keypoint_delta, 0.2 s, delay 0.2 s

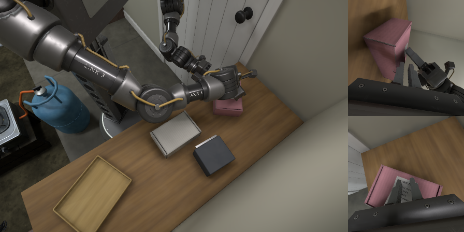R 294 692 437, 48 85 23, 45 -1 -89, 22. L 212 684 473, 80 21 -56, 17 -98 -12, 12. Base. Camera 767, 2 91 42, 100 -2 0

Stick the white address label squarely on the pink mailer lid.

R499488500498502500498502500 L451480574503483499497518503 B500500500
